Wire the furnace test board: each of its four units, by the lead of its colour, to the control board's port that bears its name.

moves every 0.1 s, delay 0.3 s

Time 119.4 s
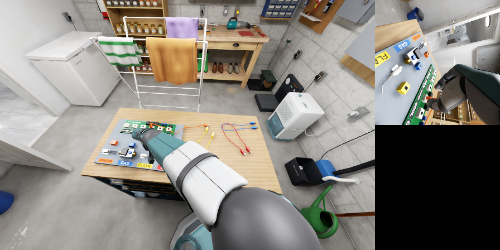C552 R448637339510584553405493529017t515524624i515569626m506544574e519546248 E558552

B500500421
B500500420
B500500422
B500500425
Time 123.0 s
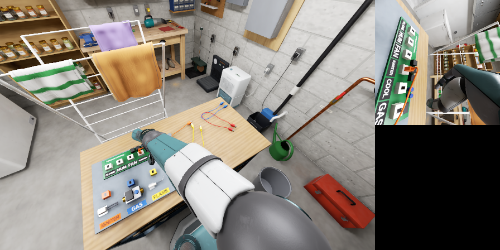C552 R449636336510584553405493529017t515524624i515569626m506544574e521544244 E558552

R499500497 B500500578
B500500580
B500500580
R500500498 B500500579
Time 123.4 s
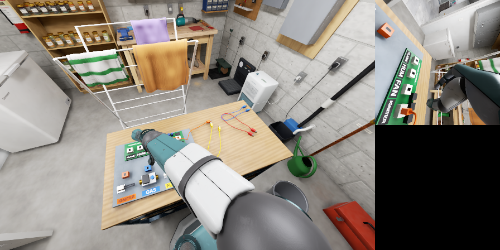C552 R449636336510584553405493529017t515524624i515569626m506544574e521544244 E558552

B500500575
B500500569
B500500562
B500500554
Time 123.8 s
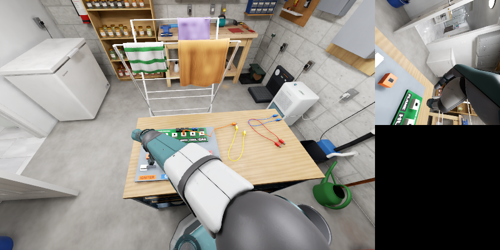C552 R448636337510584553405493529017t515524624i515569626m506544574e519545247 E558552

B500500544
R501500501 B500500532
B500500520
B501500510
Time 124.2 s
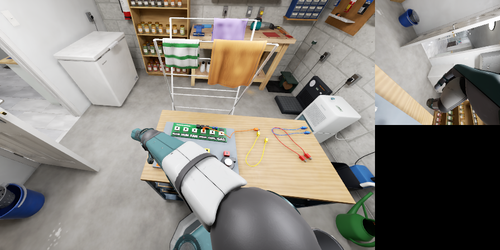C552 R447636339510584553405493529017t515524624i515569626m506544574e518546248 E558552

R501499500
R501500500
hold
hold
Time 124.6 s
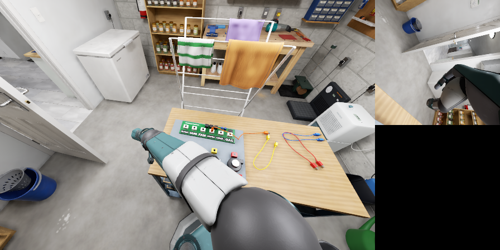C552 R448637339510584553405493529017t515524624i515569626m506544574e519546248 E558552

hold
hold
R519500503500503500500
R539500506500507500500
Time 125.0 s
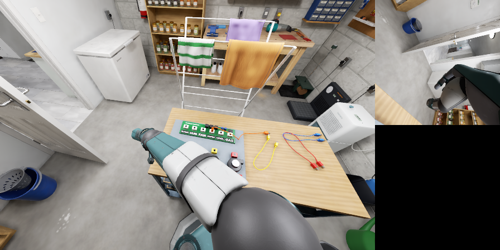C552 R448637339510584553405493529017t515524624i515569626m506544574e519546248 E558552

R554499508500509500500
R559499509500510500500
R562500511499511500500
R563500511499512500500
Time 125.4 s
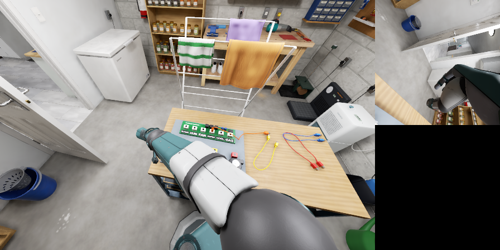C552 R458637340513584552407493535017t515524624i515569626m506544574e524543246 E558552

R564500511500512500500
R564500512500512499500
R564500512500512499500
R564500512500513500500
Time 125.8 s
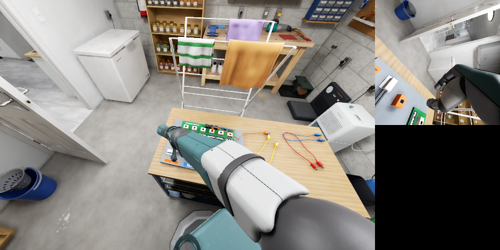C552 R480637343520585550412493548017t515524624i515569626m506544574e531540244 E558552

R564499511499513500500
R565499511499513499500
R565500511500513499500
R565500511500513500500
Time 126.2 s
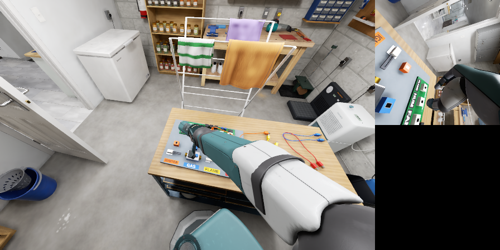C552 R509637348529585545424492564017t515524624i515569626m506544574e540538242 E558552

R565500512500513500500
R565500512500513500500
R566500511500513500500
R565499511500513500500
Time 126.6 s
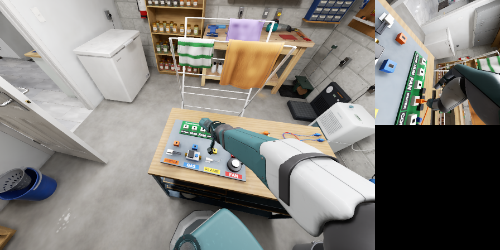C552 R532637352536585539435493576017t515524624i515569626m506544574e544538243 E558552

R565499511500512500500
R565500511500512499500
R566500511500512499500
R565500510500512500500
